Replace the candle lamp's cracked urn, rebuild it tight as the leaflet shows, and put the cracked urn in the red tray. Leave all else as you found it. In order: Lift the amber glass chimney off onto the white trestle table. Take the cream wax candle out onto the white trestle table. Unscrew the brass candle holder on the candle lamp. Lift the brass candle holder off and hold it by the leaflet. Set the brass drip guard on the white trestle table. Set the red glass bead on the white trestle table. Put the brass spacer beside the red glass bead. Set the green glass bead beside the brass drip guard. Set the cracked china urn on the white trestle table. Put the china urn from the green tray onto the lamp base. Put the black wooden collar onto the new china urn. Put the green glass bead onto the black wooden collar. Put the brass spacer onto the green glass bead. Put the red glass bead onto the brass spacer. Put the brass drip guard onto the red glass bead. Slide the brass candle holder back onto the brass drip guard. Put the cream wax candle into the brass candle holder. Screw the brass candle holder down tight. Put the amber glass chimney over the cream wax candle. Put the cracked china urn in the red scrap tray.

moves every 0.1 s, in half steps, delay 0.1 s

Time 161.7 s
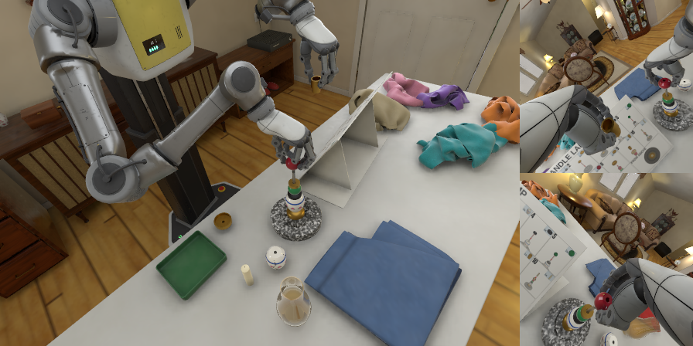C545 R509613373499600499590500456030t515526634i526572635m507572635r489546561e410594353 L531584421500600500434500575020t516467633i525429635m507432635r489453560e541541526

R498518500t500514497 Lt493483494
R498524502t500514497e494502502 Lt493483494
R498534502t500514497 Lt493482494
R498542500t500514497 Lt493482494
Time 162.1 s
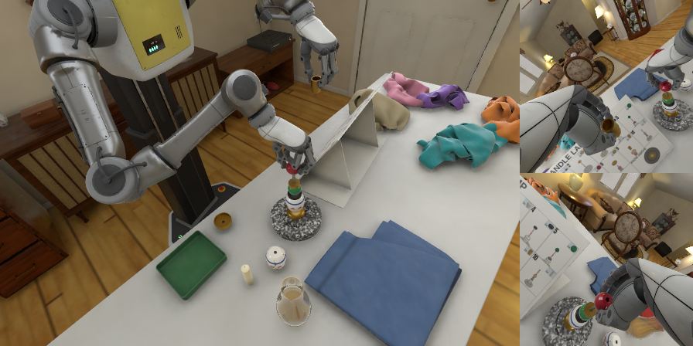C545 R510617373499600499590500456030t515526634i526572635m507572635r489546561e409595353 L531584421500600500434500575020t516468633i525429635m507432635r489453560e541541526

R496538502t500514497 Lt493482494
R498528502t500512498i499495499m499495498 Lt493482494
R498518502t500504499i500498499m500498499 Lt493482495m500505499
R498508500t500499500i500501500m501500500 Lt493482495
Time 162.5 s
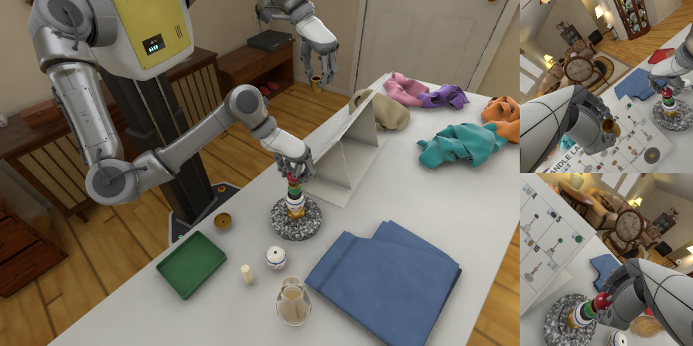C545 R510626373499600499590500456030t514526634i526572635m507573635r489546561e406598355 L531584421500600500434500575020t516468633i525429635m507432635r489453560e541541526

R498502500m501500500 Lt493482494
Ri500501500m500501500 Lt493482494
Rt500499500i500501500 Lt493482494
Rt500498500i500503500m500503500 Lt493482494
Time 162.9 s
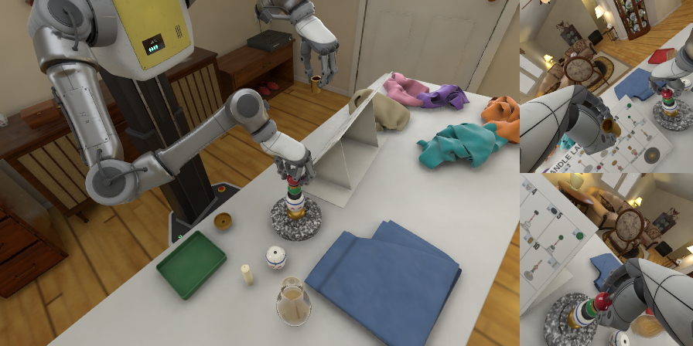C545 R510627373499600499590500456034t514524634i526574635m507574635r489546561e406598355 L531584421500600500434500575020t516468634i525429635m507432635r489453560e541541526

Rt499494500i500508500m500508500r500499503 Lt493482494
R498498502t499495500m500507500r500499505 Lt493482494
Rt500498500r500499506 Lt493482494
R498496502r500499506 Lt493482494
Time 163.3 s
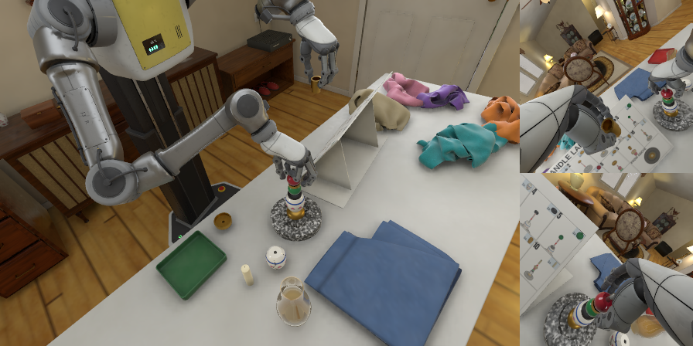C545 R510627373499600499590500456046t513519634i526581635m507582635r489545565e406599355 L531584421500600500434500575020t516468634i525429635m507432635r489453560e541541526

R498476502r500499505 Lt493482494
R498452500i499500500r500499504 Lt493482494
R498438500r500499502 Lt493482494
R494436500t500499500i500502500m500502500 Lt493482494
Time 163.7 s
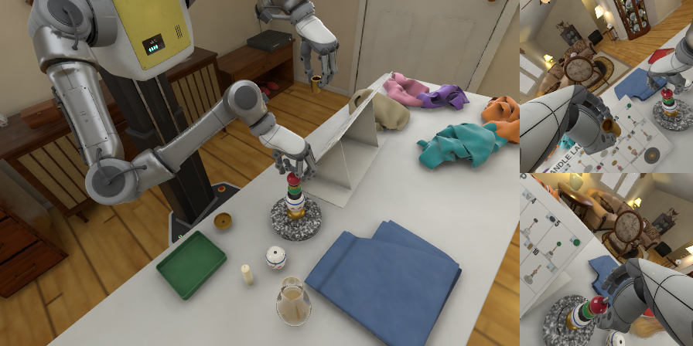C545 R510618373499600499590500456046t513520634i525582635m507582635r489544571e408596354 L531584421500600500434500575020t516468634i525429635m507432635r489453560e541541526

R475454490t499495500i500505500m500505500 Lt493482494m500505498
R451482478t499492500i500508500m500508500e464490475 Lt493482494
R434518471t499492500i500508500m500508500e431502477 Lt493482494
R424548468 Lt493482494
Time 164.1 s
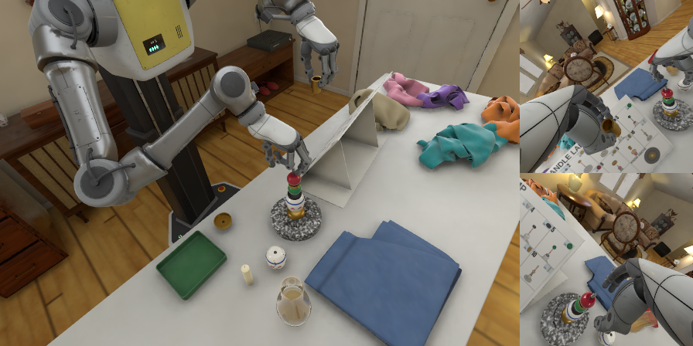C545 R501614369499600498590500456061t512513634i526589635m507590635r489544571e400595349 L531584421500600500434500575020t516468634i525429635m507432635r489453560e541541526

R420564474 Lt493482494
R421566482 Lt493482494
R421566490 Lt493482494
R420566498502500500500 Lt493482494
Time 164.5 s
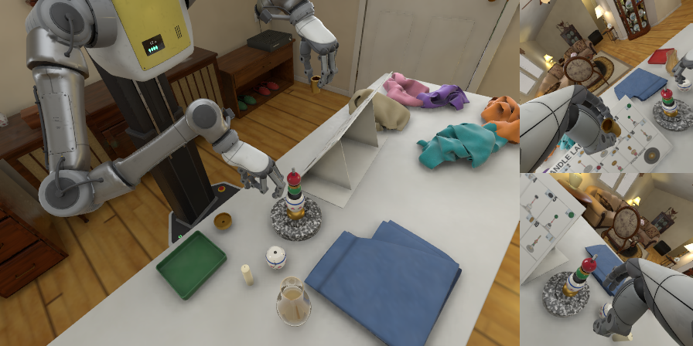C545 R483629364499600499590500456065t512511634i526592635m507592635r489544571e378598350 L531584421500600500434500575020t516468634i525429635m507432635r489453560e541541526

R419566506 Lt493482494
R419566512 Lt493482494
R422564520e416506530 Lt493482494
R424564527e419504532 Lt493482494
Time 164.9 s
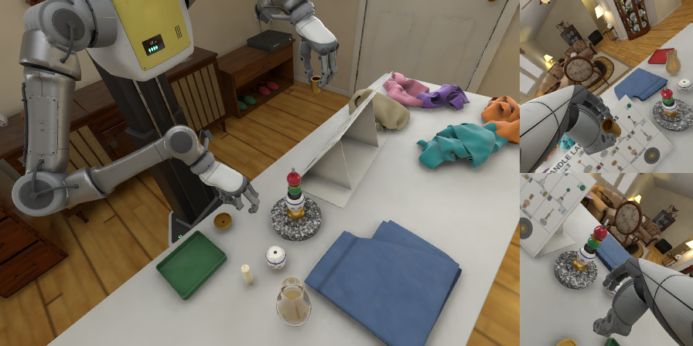C545 R468642366499600500590500456065t512511634i526592635m507592635r489544571e362600355 L531584421500600500434500575020t516468634i525429635m507432635r489453560e541541526

R428564531e427508539 Lt493482494
R436562531502500498500e435508541 Lt493482494
R456556525e457508535 Lt493482494
R475548514500500500500 Lt493482494
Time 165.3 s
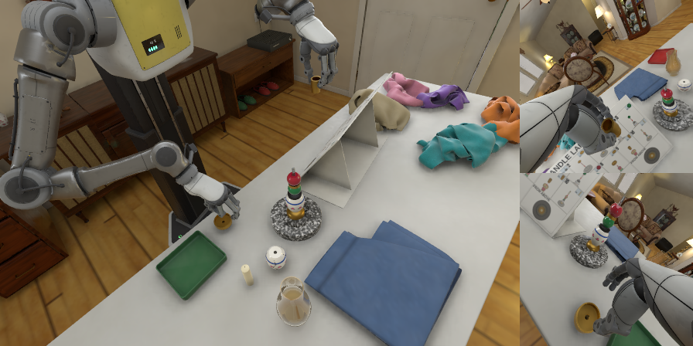C545 R453655372500600500590500456065t512511634i526592635m507592635r489544571e345601363 L531584421500600500434500575020t516468634i525429635m507432635r489453560e541541526

R490528505 Lt493482494
Lt493482494
Lt493482494
Lt493482494
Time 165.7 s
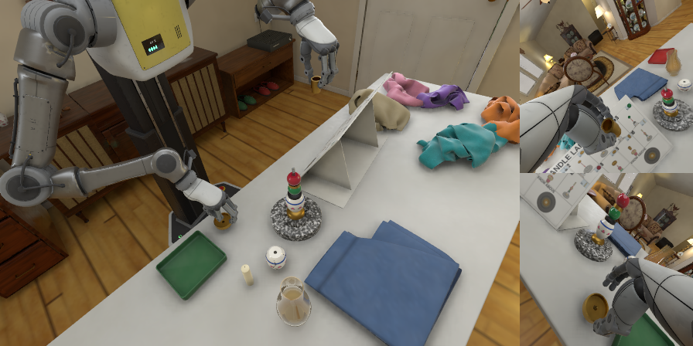C545 R452661373500600500590500456065t512511634i526592635m507592635r489544571e342603367 L531584421500600500434500575020t516468634i525429635m507432635r489453560e541541526

R498500502 Lt493482494
R498512502 Lt493482494
R498526502 Lt493482494
R498530502 Lt493482494
R498528502t501503500i500498500m500499500 Lt493482494
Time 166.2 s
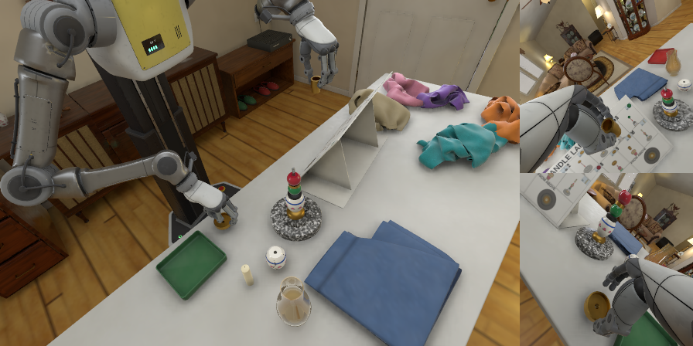C545 R451665373500600500590500456065t512511634i526592635m507592635r489544571e342604369 L531584421500600500434500575020t516468634i525429635m507432635r489453560e541541526

R498520502t501506500i500494500m500495500 Lt493482494
R498512502t501506500 Lt493482494
R500504502t500500499i500495500m500495500 Lt493482494
Rt500498500i500495500m500495500 Lt493482494
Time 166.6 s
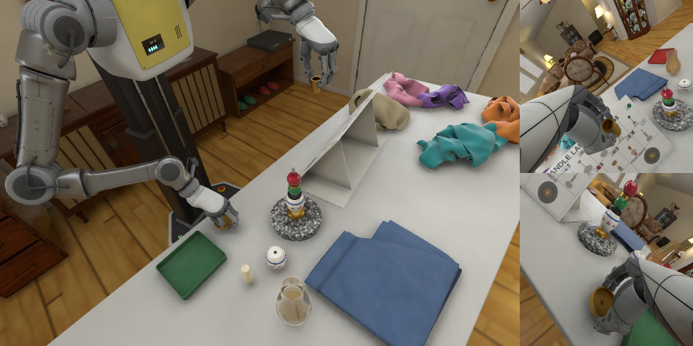C545 R451669373500600500590500456056t513515634i526587635m507588635r489544571e342605371 L531584421500600500434500575020t516468634i525429635m507432635r489453560e541541526

Ri500500501m500499500 Lt493482494
Rt500506500i500499500m500499500 Lt493482494i499511497
Rt501513499i499497500m499498500r500500497 Lt493482494
Rt501516498i499494499m499495499 Lt493482494
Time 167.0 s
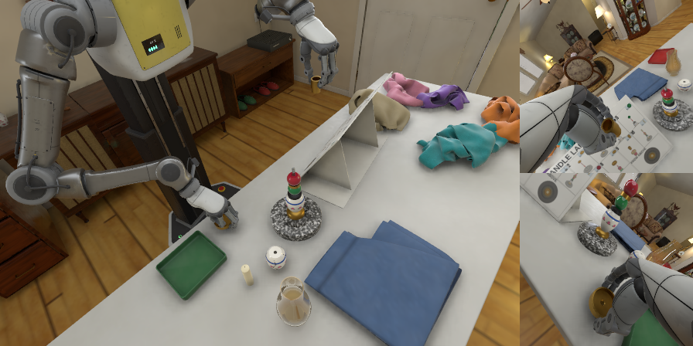C545 R451669373500600500590500456056t512513634i526585636m507586635r489544571e342605371 L531584421500600500434500575020t516468634i526429635m507432635r489453560e541541526

Rt501514498i499493499m500494498r500500497 Lt493482494
Rt501514498i500491499m500491498r500500497 Lt493482494
Rt500514499r500500497 Lt493482494
Rt500514498r500500497 Lt493482494
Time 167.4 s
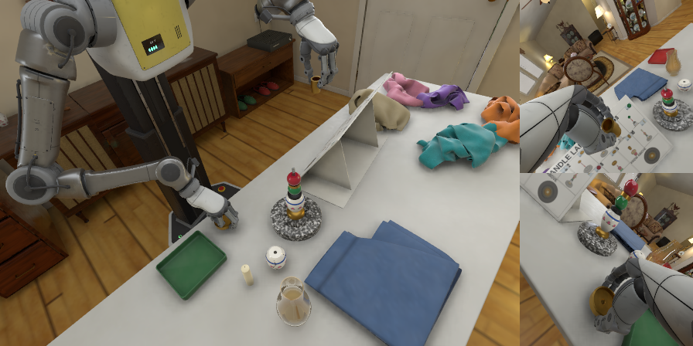C545 R451669373500600500590500456052t513516634i526584635m507585635r489544567e342605371 L531584421500600500434500575020t516467634i526429635m507432635r489453560e541541526

R498496502t500515498i499492499r500501497 Lt493482494
R498472502t500516498m500493499r500501497 Lt493482494
R498440500t500515498r500501497 Lt493482494
R504412500t500515498e511478463 Lt493482494
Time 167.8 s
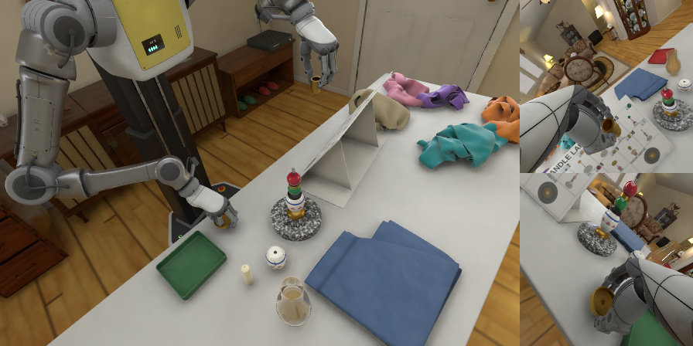C545 R451665373500600500590500456052t513516634i526584635m507585635r489545563e342604369 L531584421500600500434500575020t516467634i526429635m507432635r489453560e541541526

R512398501t500515498r500501498e523478456 Lt493482494
R532398502t500515498e547486455 Lt493482494
R554408502t500515498r499502499e575498459 Lt493482494
R572418501t500515498e599506463 Lt493482494
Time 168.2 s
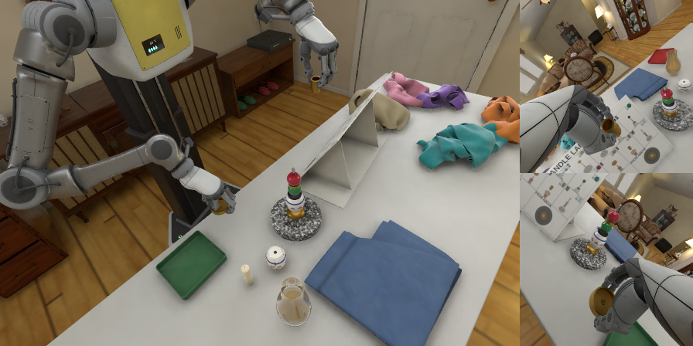C545 R456644373501600500590499456052t513516634i526584635m507585635r489546560e350601360 L531584421500600500434500575020t516467634i526429635m507432635r489453560e541541526

R582424502t500515498e611506468 Lt493482494
R586428502t500515498e616502472 Lt493482494
R586430502t500515498e618494477 Lt493482494
R584430502t500515498 Lt493482494
